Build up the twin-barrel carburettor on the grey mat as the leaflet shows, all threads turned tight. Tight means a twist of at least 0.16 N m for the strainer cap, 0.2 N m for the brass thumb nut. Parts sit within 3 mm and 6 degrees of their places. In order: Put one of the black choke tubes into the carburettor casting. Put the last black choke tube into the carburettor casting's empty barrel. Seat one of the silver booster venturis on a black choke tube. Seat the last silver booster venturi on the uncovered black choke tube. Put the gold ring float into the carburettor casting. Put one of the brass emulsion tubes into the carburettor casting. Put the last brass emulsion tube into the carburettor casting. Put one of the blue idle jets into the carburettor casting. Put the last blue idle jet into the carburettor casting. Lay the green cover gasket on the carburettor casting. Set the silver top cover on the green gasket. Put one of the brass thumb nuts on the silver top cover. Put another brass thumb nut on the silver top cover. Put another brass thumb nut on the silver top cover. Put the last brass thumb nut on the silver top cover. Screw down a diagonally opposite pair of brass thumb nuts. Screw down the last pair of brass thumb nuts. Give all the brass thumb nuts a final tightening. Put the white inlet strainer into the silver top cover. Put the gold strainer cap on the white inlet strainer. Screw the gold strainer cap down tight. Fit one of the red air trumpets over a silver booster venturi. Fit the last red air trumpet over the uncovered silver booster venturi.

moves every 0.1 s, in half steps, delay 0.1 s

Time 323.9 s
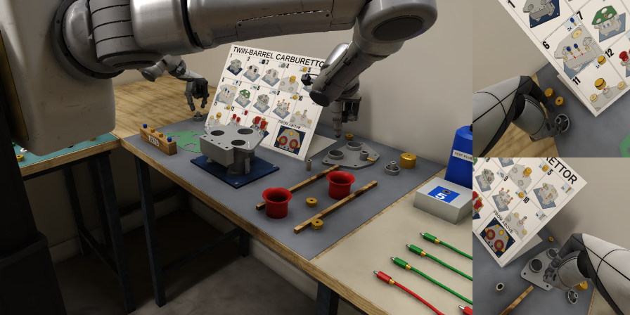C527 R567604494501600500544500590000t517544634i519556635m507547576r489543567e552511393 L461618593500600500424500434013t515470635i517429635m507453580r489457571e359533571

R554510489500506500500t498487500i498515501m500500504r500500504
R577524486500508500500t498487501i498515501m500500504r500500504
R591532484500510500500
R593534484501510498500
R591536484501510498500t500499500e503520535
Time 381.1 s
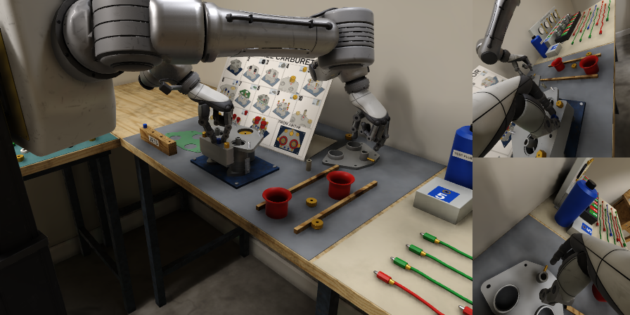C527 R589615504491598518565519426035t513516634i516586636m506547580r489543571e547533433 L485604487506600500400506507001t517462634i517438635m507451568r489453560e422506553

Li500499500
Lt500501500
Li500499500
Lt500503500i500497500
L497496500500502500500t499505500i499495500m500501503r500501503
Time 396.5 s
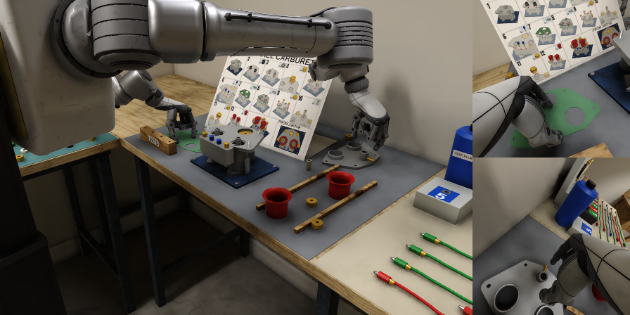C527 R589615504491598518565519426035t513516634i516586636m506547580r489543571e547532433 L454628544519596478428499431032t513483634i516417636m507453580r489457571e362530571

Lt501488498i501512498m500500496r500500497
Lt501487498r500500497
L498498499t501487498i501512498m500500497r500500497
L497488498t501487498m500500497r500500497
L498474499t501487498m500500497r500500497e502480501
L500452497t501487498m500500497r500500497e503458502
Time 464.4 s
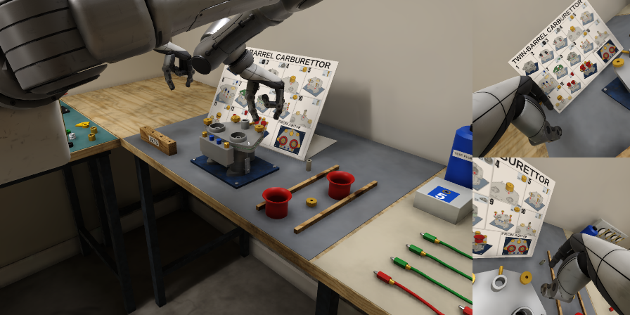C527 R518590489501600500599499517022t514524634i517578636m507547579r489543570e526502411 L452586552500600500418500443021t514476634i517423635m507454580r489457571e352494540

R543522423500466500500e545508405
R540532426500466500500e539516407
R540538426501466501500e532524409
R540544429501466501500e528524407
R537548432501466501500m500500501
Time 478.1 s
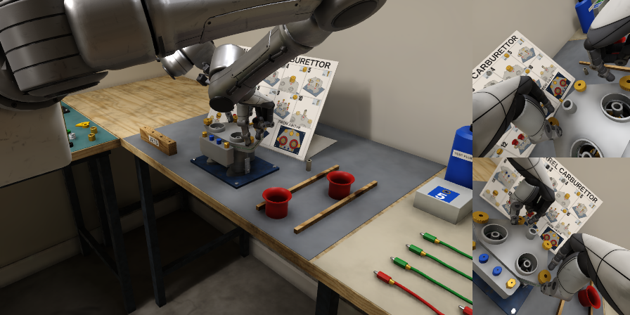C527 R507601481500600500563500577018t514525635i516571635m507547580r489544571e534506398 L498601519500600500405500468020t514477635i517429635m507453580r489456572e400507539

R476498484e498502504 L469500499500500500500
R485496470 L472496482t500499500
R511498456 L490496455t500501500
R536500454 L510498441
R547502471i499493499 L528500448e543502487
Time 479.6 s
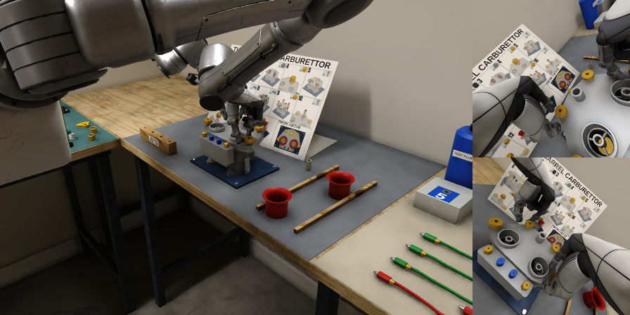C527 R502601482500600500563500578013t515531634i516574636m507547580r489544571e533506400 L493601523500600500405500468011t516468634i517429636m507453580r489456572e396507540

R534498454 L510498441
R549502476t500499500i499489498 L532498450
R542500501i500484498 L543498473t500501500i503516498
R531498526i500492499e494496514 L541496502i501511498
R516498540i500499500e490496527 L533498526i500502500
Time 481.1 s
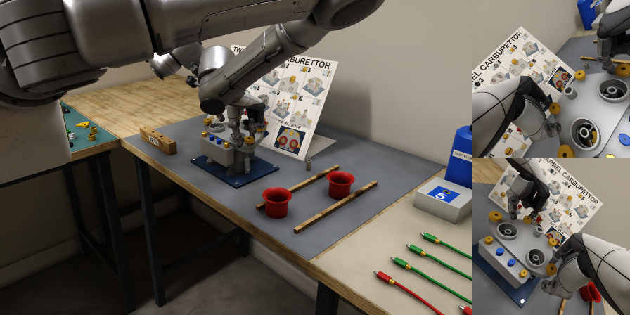C527 R504601476501600500563499578018t515530634i516583637m507547580r489544571e535506394 L492601517500600500406501467019t515470634i514415636m507453580r489456572e396508540

R529498525e495498513 L542496504i502512499
R516498540i500499500e491500525 L535496525i500503500
R488500545i500502500e486506538 L510502543i499499500
R462498539i500503500e481506549 L488500553i499497500
R450496517 L466500552t501493499
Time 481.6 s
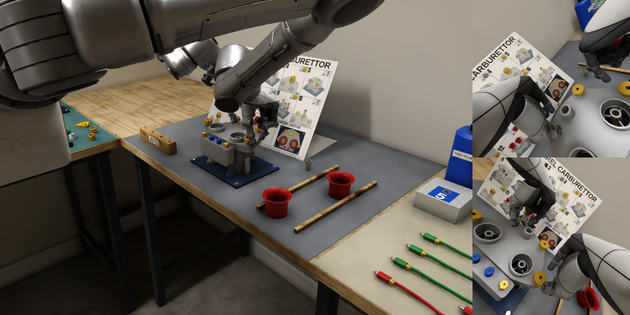C527 R511602481500600499563500577018t514524635i517570635m507547580r489544571e534505396 L501601516499600499405499469019t514477635i517430635m507453580r489456572e404507537

R455498496t502512498 L457500525t503485499
R467500474t502510498 L455502496t502488499
R480498456t501503500 L462496472t500498500
R507498449t500499501i500498500e515500464 L486496450t500502500
R534498454i500496500e517494454 L508498442e533504491
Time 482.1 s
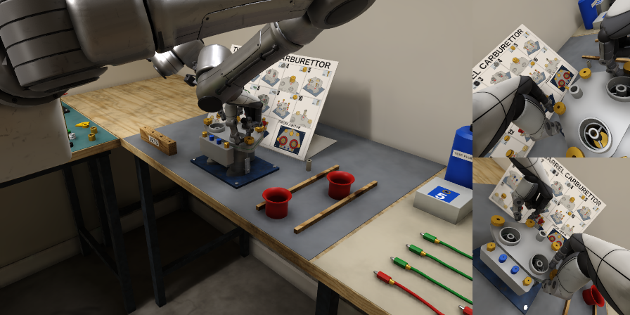C527 R501601480500600500563500578013t516532633i516575636m507547580r489544571e533506399 L491601521500600500405500468010t516467634i516429635m507453580r489456572e394508541

R549502476i499488498e512494466 L532498450
R542500501t500499500i500484498e503496492 L543498473i503516498
R531498526e495500513 L541498502i502512498
R515498541i499500500e491500525 L533498526i500502500
R488500545i500503501e485504539 L512500544
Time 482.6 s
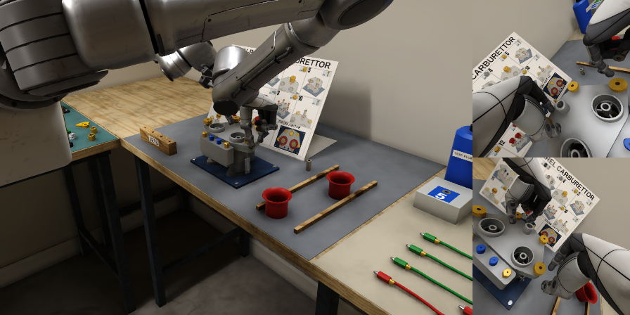C527 R510601477500600500563500578012t515530634i517568635m507547580r489544571e535505393 L499601513500600500405500468012t515470634i517430635m507453580r489456572e403508538

R462498539e481506549 L488500553i499498501
R450496517t501506499i500502500e485506536 L466498552t501494499
R455498496t502512499 L457500527t503485499
R467500474t502510499 L455502496t502488499
R480498456t501503499 L462498472t500498500
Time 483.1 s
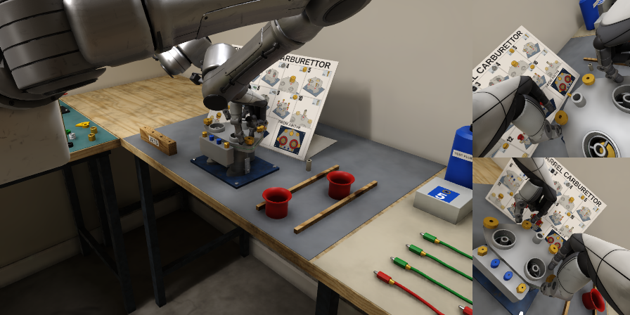C527 R503601483500600500563500578015t515528634i517571635m507547580r489544571e532506401 L495601523500600500405500468014t515472634i516428636m507453580r489456572e398507540

R507498449t500499500 L484496449t500502500
R534498454i500496499e518498452 L508496442
R549502476i499489498e511492468 L531498451
R542500501t500499500i500485498e502494493 L542498474i503516498
R531496526e495498513 L542496504i502512497
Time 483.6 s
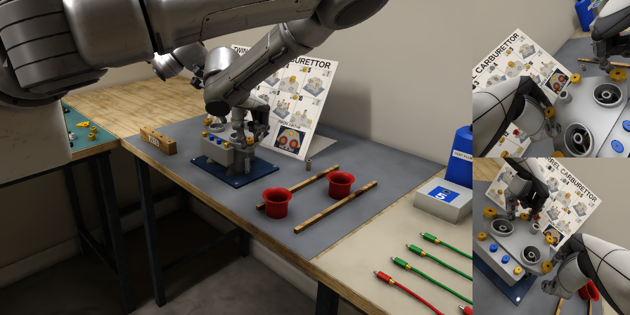C527 R505602476500600500563500578017t515530634i516580636m507547580r489544571e536505392 L493601515500600500406500467019t515470634i514416637m507453580r489456572e399509540

R515498541i500499500e491502525 L535500525i500502499
R488500545i500502501e485504539 L512500544i499498500
R462500539e481506549 L488498553i499497501
R450496517 L466500552t501493499
R455498496t502512499 L457502525t503485498
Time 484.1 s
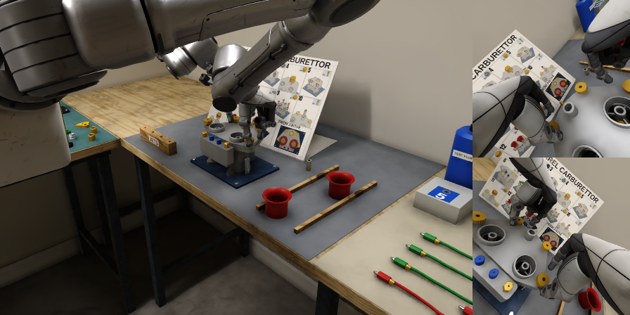C527 R508602482500600500563500578023t513520635i517571636m507547580r489544571e533505399 L500601519499600500405499468026t513483635i516429635m507453580r489456572e402508538

R465500472t502511499 L456502495t502489499
R480498456t501503500 L462496472t500498500e480500505
R507498449t500499500i500498499e513498468 L484496449t500502500e506500497
R534498454i500497499e518496452 L508496442
R549502476i499489498e512496466 L531498451t500502500
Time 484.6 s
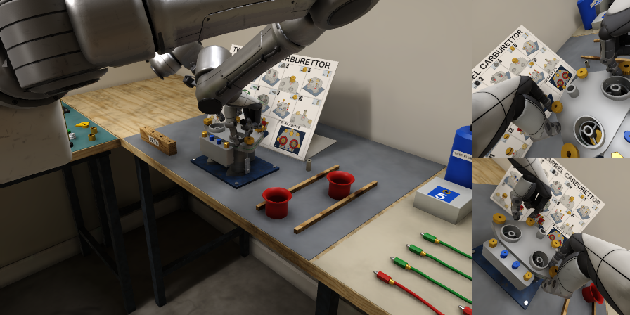C527 R501601478500600501563499578016t515531634i517581637m507547580r489544571e534506397 L491602519500600501406500467015t515469634i515422636m507453580r489456572e394508541

R541500497t500499500i500485497e505496487 L540498473i503516498
R521496508e497498506 L526496492i502513498
Ri500499500 Li500503500
Ri500502501 Li499498500
hold
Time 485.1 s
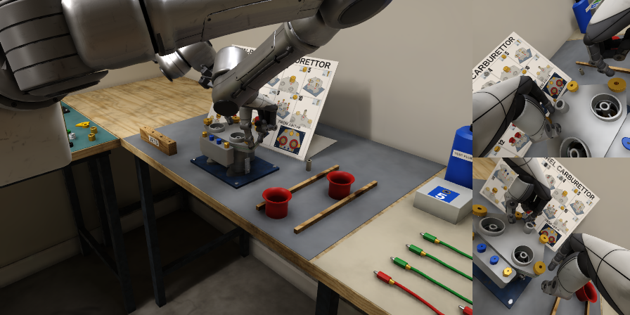C527 R510601476500600500563500578012t515530634i516569634m507547580r489544571e535505392 L498601513500600500405500468012t515471634i517431635m507453580r489456572e402508538

R501498501 L503498500i500498500
R510498516 L518498507
R512498530 L526498519
R489498538 L512498538
R462498536e482504545 L488498553
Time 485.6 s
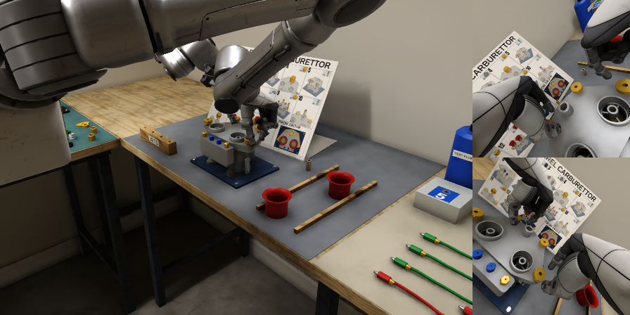C527 R511601479500600500563500578013t515530634i517571635m507547580r489544571e535505395 L500601515500600500405500468014t515471634i517429635m507453580r489456572e404508538

R449498519e485504536 L466500549t502490499
R452500499t502512498e494504517 L456500523t503483498
R465500472t502511498e501504499 L455500496t502488498
R480498453t501503499 L462498472t500498500
R507496449t500499501 L486496450t499502501
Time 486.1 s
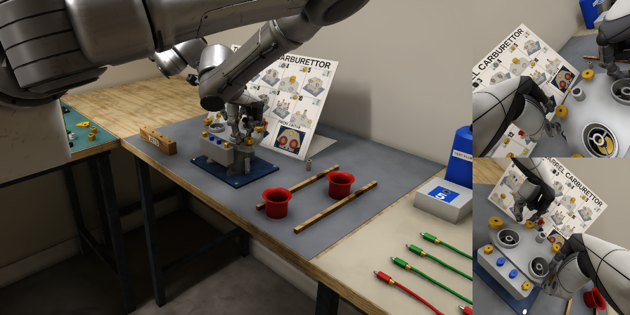C527 R502602482500600500563500578013t515531634i516574636m507547580r489544571e532505401 L493602523500600500405500468010t516468633i517429635m507453580r489456572e395508541

R535498456 L508498442t499504501
R549502476i499489498 L532498450i501507499
R541500500t500499500i500485498e502496490 L543500473t500501500i503516499e548500484
R529498525e493494515 L541496502i501512499e539494485
R515498541i499500500 L533498526i500502500e530496488
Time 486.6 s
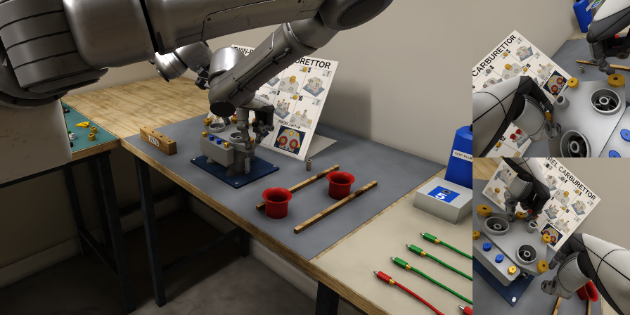C527 R509602475500600500563500578013t515530635i517571635m507547580r489544571e536505392 L497602513500600500405500468014t515470634i516428635m507453580r489456572e401509539

R489498546 L512498544i499498500
R462498539 L486500555
R450498517t501506499i500502500 L466500552t501493499
R455500496t502512498 L457502525t503485498i500499500
R467500474t502510498e501502499 L456502495t502489498
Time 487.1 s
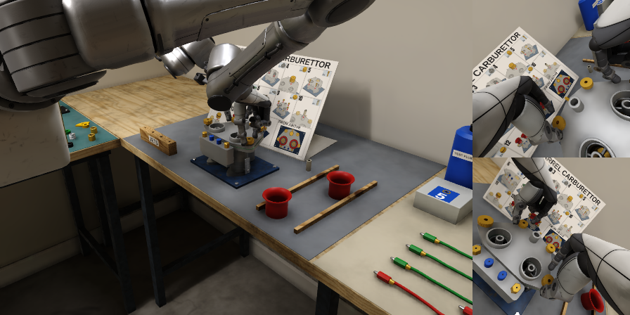C527 R505601483500600500563500578019t514523635i516571635m507547580r489544571e532506400 L498601521500600500405500468019t514477635i516429635m507453580r489456572e400508539

R480498456t501502500e506498486 L462496472t500498500
R507496449t500499501i500498500e513496468 L484496452t500502501
R534498454i500496500e520500451 L508498442
R549502476t500499500i499488498e512498466 L532498450i501507499
R542500501i500484498 L542498471i503516498
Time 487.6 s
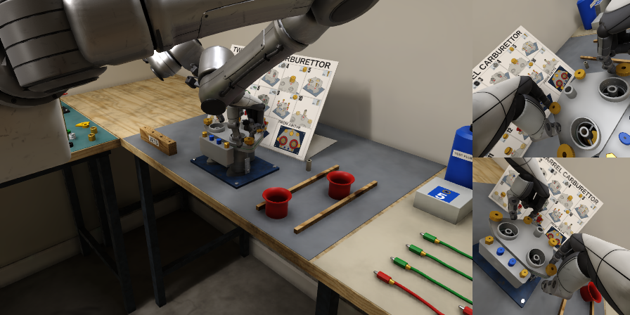C527 R504601476501600500563499578019t515530634i516583637m507547580r489544571e535505395 L492602517501600500406501467019t515470634i514415637m507453580r489456572e396509541

R531496526i501493499 L537496501i502512498
R515498541i500500501 L525500523i500502500
R488498545i500503500 L505500543i499498501e501496499
R461500537 L486500552e483494505
R449498516i500501500 L472498546t501494499e469496511
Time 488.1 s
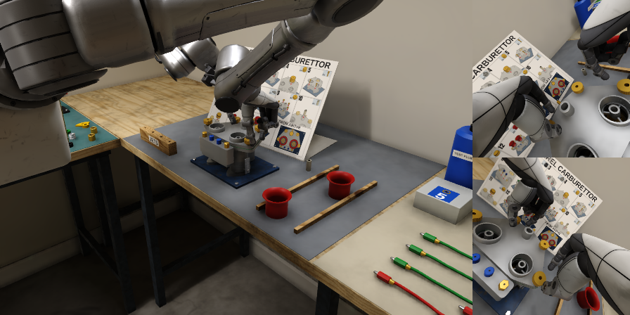C527 R511602481500600499563500577019t514524635i517570636m507547580r489544571e534505397 L500602516499600500405499468018t514476635i517430635m507453580r489456572e402509538

R456498495t502513499 L467498521t502489498e474496508
R468498472t502511498 L468500495e479502507
R480498456t501503500 L474496475t500499500e487502504
R507498449t500499500 L491496453
R535498456t500497501e515492458 L511498445t500502500
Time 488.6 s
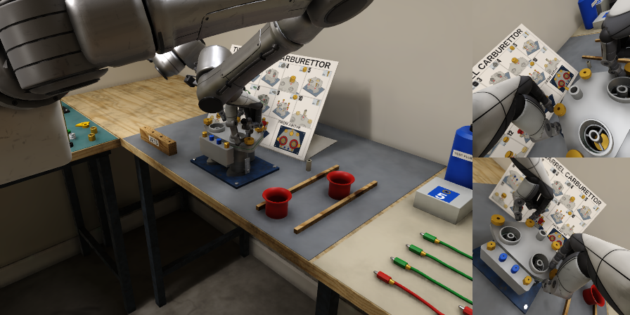C527 R501602479500600500563500578012t516532634i516574636m507547580r489544571e533506399 L492602521500600500405500468012t515469634i516428636m507453580r489456572e395508541

R549502476i499489498 L525500454t500501500
R541500502t500499500i500484497 L532498472i502511498
R531498526i500492498 L531498498i502511497
R516498540i499500500 L525498520i500502499
R488498545 L506500541
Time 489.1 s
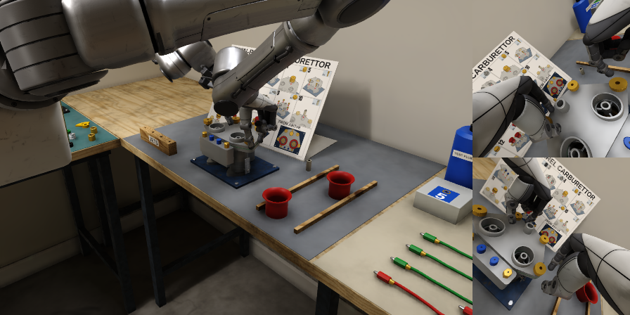C527 R510602476500600500563500578012t515530634i517569635m507547580r489544571e535505393 L498602513500600500405500468013t515470634i516429635m507453580r489456572e402509538

R461498537i500503501e479504550 L485498551i499498501
R447496517e484502538 L471498547
R455498496t502512498e495504513 L466500525t502489499
R468500472t502511499e504506493 L466502496
R481500454t500503500e507502485 L474496475t500499500
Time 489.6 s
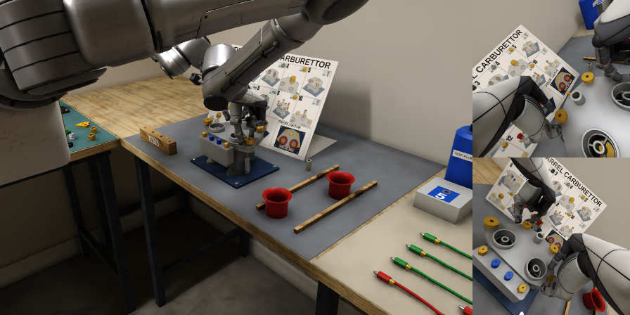C527 R503602483500600500563500578015t515528634i517571635m507547580r489544571e532505401 L495602523500600500405500468014t515471634i516428635m507453580r489456572e397509540

R507498449t500499500 L493496455
R535498456i500496499 L511496445
R549502476i499488498 L527498453e543504487
R542500498i499484497 L533498471i502511498e540500487
R528498520i500491498 L530498499i501507499e529498489
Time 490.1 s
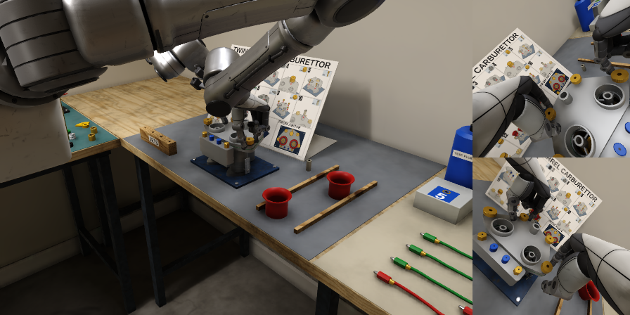C527 R506602475500600500563500578015t515530634i516576636m507547580r489544571e535505393 L495602515500600500405500468015t515470634i515423636m507453580r489456572e399510540

R511498534i499500500 L522500520i500501500
R484498541i500503501e485502539 L505500543
R460498539e482502548 L486498552
R453498520e487506535 L472498546
R463498499t501508499e494504514 L467498521t502490498
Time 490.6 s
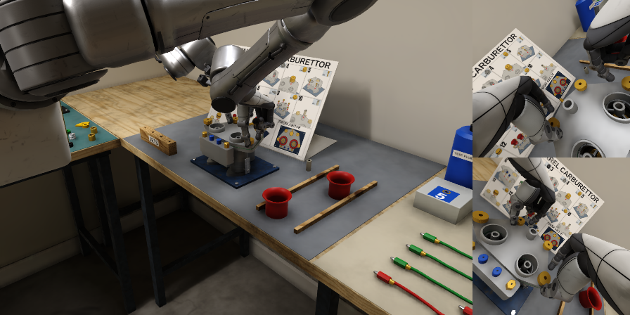C527 R508602481500600500563500578019t514523635i517571635m507547580r489544571e533505399 L499602517499600500405499468021t514478635i516429635m507453580r489456572e401509539

R476500478t501506499e500502500 L468500495t501495499
R488498464t500502500 L474496475t500499500
R511498456t500500501 L493496455
R535500458t500499501 L511498445t500501500
R546502476t500499500i499492499 L527500453
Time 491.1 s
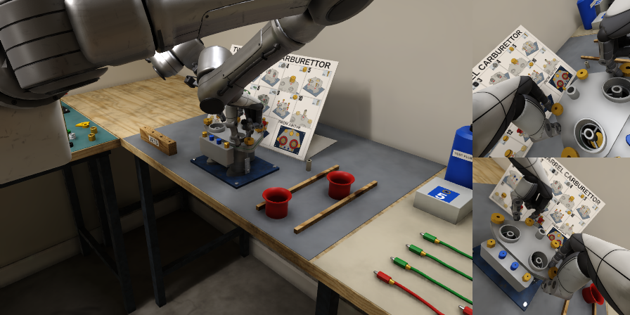C527 R502602478500600500563500578016t515531634i518578636m507547580r489544571e533505398 L492602520500600501406500467015t515470634i515424636m507453580r489456572e395509541

R538500491i499489499 L530500471i502512498
R520496503i499494499 L519498491i502509498
Ri500499500 L506498500i500502500
R497498503i500502500 Li500499501
Ri500502500 Li499498501
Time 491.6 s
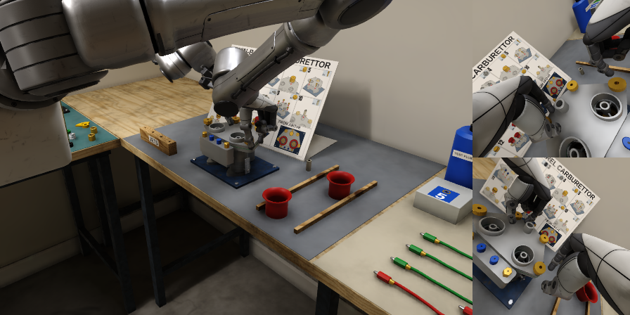C527 R510602476500600500563500578012t515530634i516570635m507547580r489544571e535505393 L498602513500600500405500468012t515470634i517431635m507453580r489456572e401510539

R500498500 L500498500
R505498511e494496514 L511498506
R507498524e491498522 L518498516
R485498534e486502535 L505498537
R461500535e482506545 L486498552t500499500
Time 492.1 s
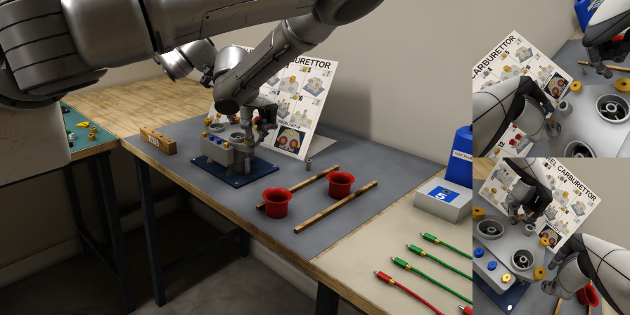C527 R510602478500600500563500578013t515530634i516571635m507547580r489544571e534504395 L499602515500600500405500468013t515470634i516429636m507453580r489456572e403510538

R450498520e485506536 L471498547
R459498503t502508499e494504517 L466498522t502489499
R474498481t501507499e501504499 L466500496
R488498464t500502500e507504485 L472498477t500499500
R512498455t500499500e515500466 L493496455e511500497
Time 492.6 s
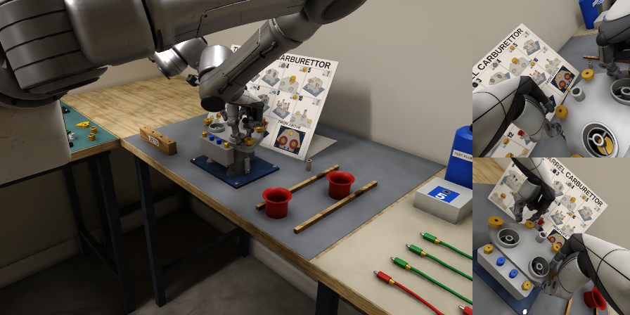C527 R502602482500600500563500578013t515530634i516573636m507547580r489544571e532505401 L493602523500600500405500468012t515469634i516429636m507453580r489456572e395509541

R536498457e518498455 L513496444t500501500
R543502476i499492499e514498465 L528498451i501505499
R535500497i500489498e506500486 L532498472i502511498
R524496519i500495499e497498508 L530498499i502511498
R509496530i500499500e492500521 L524498519i500503499
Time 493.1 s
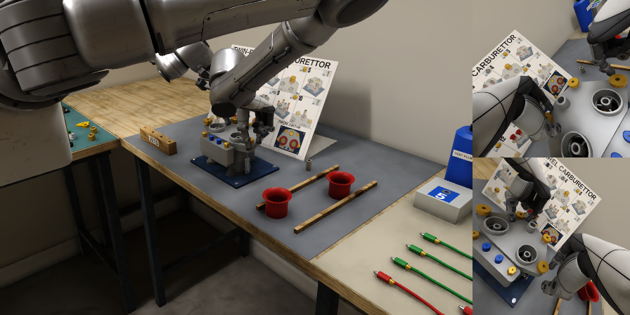C527 R509602476500600500563500578013t515530634i516571635m507547580r489544571e535505393 L497602513500600500405500468014t515470634i516427636m507453580r489456572e401510539

R484498538i500501500e487504535 L505500540i500499500
R461498537e481506549 L486498552
R453498520i500501500e485506536 L471498550
R460498502t502508499e493506518 L468498525501494499500t502490499
R474500478t501507499e500506500 L479502504500456500500
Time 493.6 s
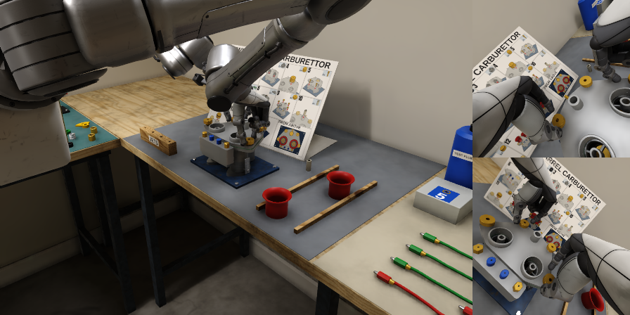C527 R505602483500600500563500578017t514525635i517571635m507547580r489544571e532504401 L497602521500600500405500468017t514474635i517429635m507453580r489456572e399508539

R488498464t500502500e507502485 L494496494500422500500t500499500
R514500456e515502466 L500496480500442500500t500501500
R538498458t500499501i500497500e518498455 L502496473503478500500
R543500476t500499500i499491499e514498465 L505498476
R531500498500494500500i500489498e506498483 L510498479
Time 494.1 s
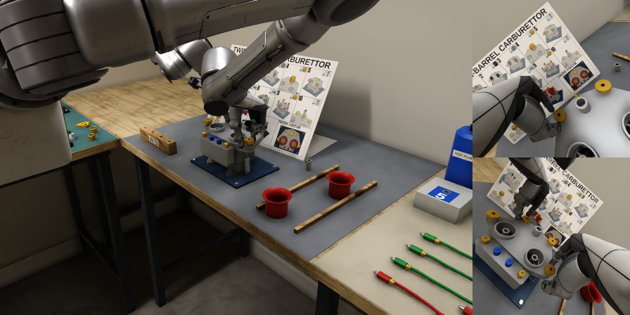C527 R505602476500600500563500578017t515530634i516579636m507547580r489544571e534504395 L495602521500600500425500434013t515470634i517429635m507453580r489456572e402511539

R518498507500456500500i500496499e509494469
R504498507500424500500i500501500e511488459
R494498511500442500500
R487496518501476501500
R480496517 L499498499
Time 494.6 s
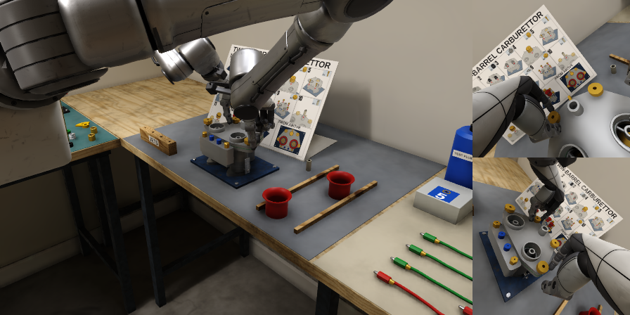C527 R509602477500600500530500595013t515530634i516571635m507547580r489544571e536502388 L496602518500600500425500434013t515470634i517429635m507453580r489456572e405512538

R476498509
R482498504
hold
hold
hold
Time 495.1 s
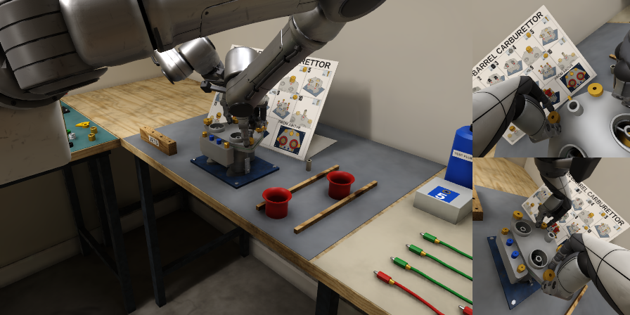C527 R505602480500600500528500596013t515530634i516571635m507547580r489544571e536503391 L496602518500600500425500434013t515470634i517429635m507453580r489456572e405512538

Rt500501500i500499500 Lt500499500
R499498499500502500500t501504500i500496500 Lt501495500i500503500
hold
Rt500499500i500495500 Lt500501500i500503500
Rt501508498i501492498 Lt500499500i499499500
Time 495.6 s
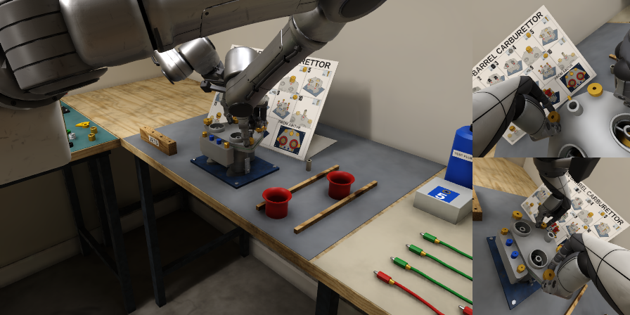C527 R505602480499600500529500596011t515531634i516569636m507547580r489544571e536503391 L496602518500600500425500434011t515469635i517430635m507453580r489456572e405512538

Rt502526491i504476490m500500497r500500497 L499498499t502482494i502515495m500500498r500500498
Rt505541481i507463480 Lt504465486i505531486m500500496r500500497
R499498499501504499500t506545477i509460476m500500496r500500497 L499496499500504500500t506454477i508541478r500500497
R500496497501522499500t506545477m500500497r500500497 L499496499500522500500t506456478m500500497r500500497
R499496499500540500500t506545477i508460477m500500497r500500497e492504524 L499496499500542500500t506457478m500500497r500500497
R499498499499550499500t506544478m500500497r500500497 L499496501500552500500t506457478i508540478m500500497r500500497
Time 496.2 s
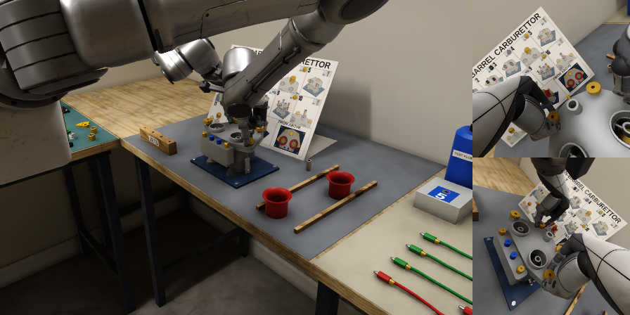C527 R505602480500600501535499594007t516533634i517566635m507547576r489544567e535504392 L496602518500600500421500439007t516466634i517432635m507453576r489456568e404512538

R501498499499554499500t505543478m500500497r500501497 L498496504500554500500t506458478i508540477m500500497r500500497e480486505
R503498497499556499500t506542478m500500497r500501497 L498496504500554500500t505458478m500500497r500499497
R503498497499554499500t506542478m500500497r500501497e482504542 L500496503499554499500t505458478m500500497r500499497
R502498496499554499500t505542478m500500497 L500496503499554499500t505458478m500500497r500499497
R502498496499550499500t505542478m500501497r500501498 L500496506500550500500t505458478i508540478m500500497
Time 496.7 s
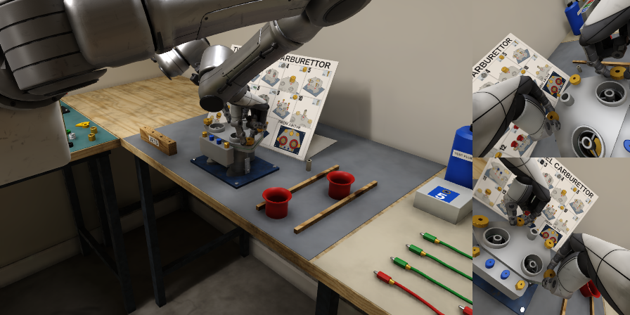C527 R505602480500600500571500570006t516535633i518566635m507547571r489545563e532505402 L496602517499600500402499478006t516465634i517433634m507453572r489455563e398508540

R502498493499532499500t505542478 L501496504501532499500t505458478m500499498r500499498
R503498492499514499500t505540479i507459476m500501499r500502499 Lt505458478m500499498
Rt505538480i508459476e497494506 Lt505458478r500499499
Rt505538480 L501496501501502501500t505458478
R506498489500500500500t505538480 Lt505458478
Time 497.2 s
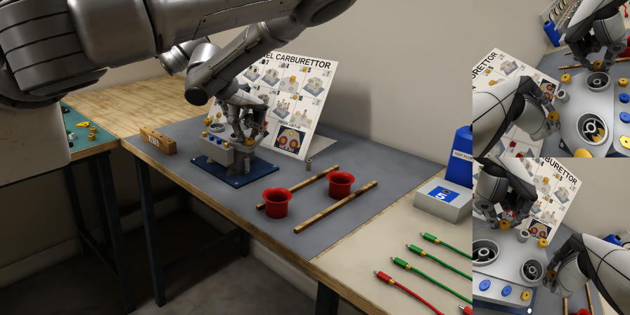C527 R504602481500600500588500547003t517538633i518566635m507548568r489547560e529506408 L496602518500600500400500507007t516465634i517432634m507452568r489454560e399504539

Rt505538480 Lt505458478
Rt505538480 Lt505458478
Rt503529487i505467484 Lt504467486i506532485
Rt501511497i502488496 Lt501488497i502512497
Rt500499500i500501500 Lt500501500i500499500
R506498492500502500500
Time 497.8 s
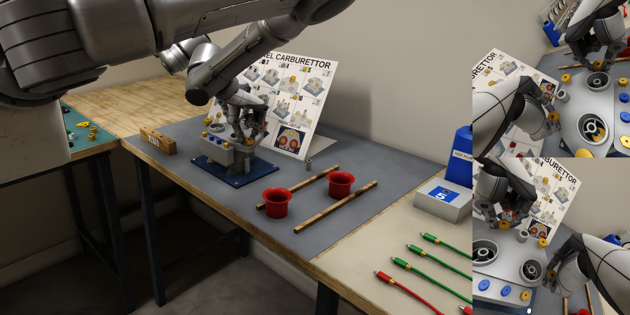C527 R504602481500600501588500547005t516536633i519566635m507548568r489547560e529506408 L496602518500600500400500507008t516466634i517432635m507452567r489454560e399503538

Ri499500499 Lt500500499
Rt500501499i499500499 L500498497i500499500
Rt500500499i499502500 Lt500501499i500497500
Rt499494499i499506500m500499504r500498503 Lt499506499i500493500m500501504r500501503
R500496497500498500500t498491500i499510500m500499507r500497507 L500494497t499507500m500501506r500501506
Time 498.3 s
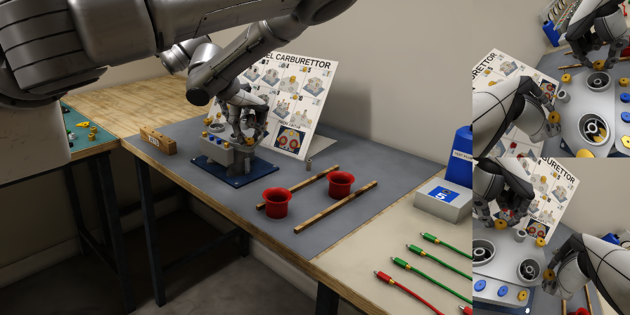C527 R505602480500600500589500546012t516532633i517571635m507548568r489547560e529506407 L496602518500600500400500508014t515470633i517429635m507452567r489454560e400503538

R499478499500494500500i499507500m500498508r500497507 L497476497500496500500i500496501m500500507r500501507
R499458501500488500500t499496501i499502500m500500507r500499506 L492458497500488500500t500501501m500500507r500501506e493468496
R500452514500478500500t500500501i500499501m500500505r500500504 L477454497500478500500i500501501m500500506r500501505e479474501
R504460530500468500500r500500503 L460462496500470500500m500500502r500501504e462490509
R506474544500464500500 L449474499500466500500m500500502r500501502e456504512
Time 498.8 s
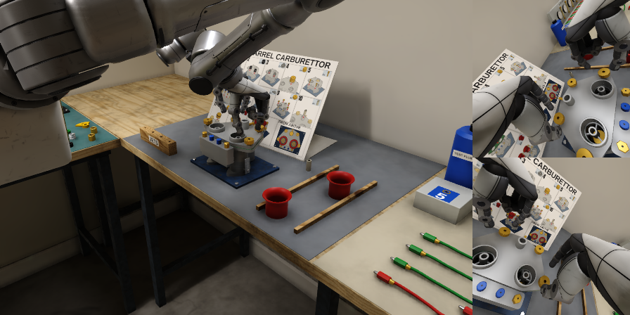C527 R506594483500600500583500556023t514524634i516578635m507547579r489544570e529501405 L493594518500600500400500496021t514475634i517424636m507453578r489456570e396498538

R507486551500466500500 L445488500500464500500i499500499m500500502e454510513
R506496552500466500500m500500501 L442498500500466500500
R507504551500464500500 L443506499500466500500
R506518544503464500500 L448518497500466503500
R505530537503468500500e500528511 L455528496500468503500
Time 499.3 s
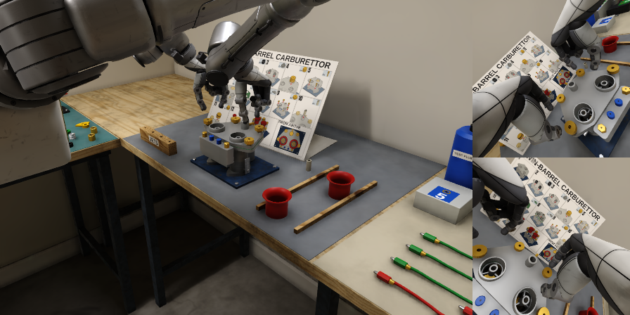C527 R508592497500600499559500580022t514524634i517578636m507546580r489544571e528499406 L478593518501600500407501463020t514475634i516424635m507453580r489457571e382501542

R505540520501476501500 L472538497501476501500
R501540507501484501500 L489540497500486500500
R500526500 L497524497500494500500
L500506497
hold
